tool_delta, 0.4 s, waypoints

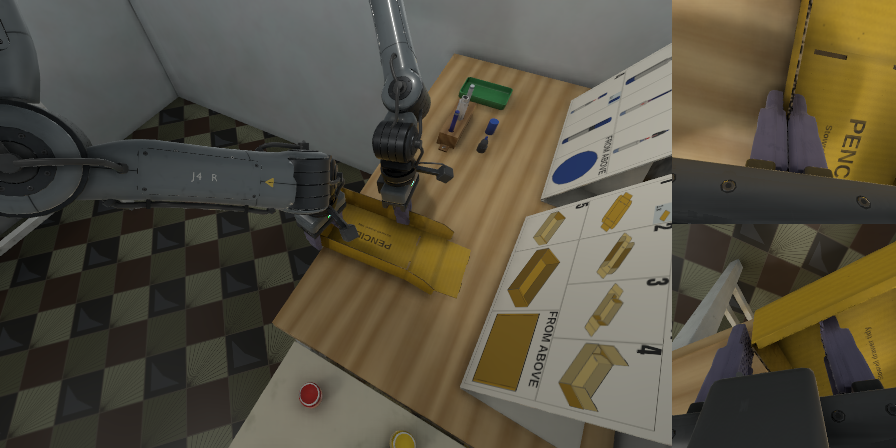R -44 608 367, 3 100 8, 65 -8 75, 57. L 133 617 412, 19 97 -14, -44 -4 -90, 5. Base. Camera 1445, -3 84 54, 100 4 0

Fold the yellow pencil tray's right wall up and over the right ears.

R508500503488515528495 L501499500500500500495 B500500500
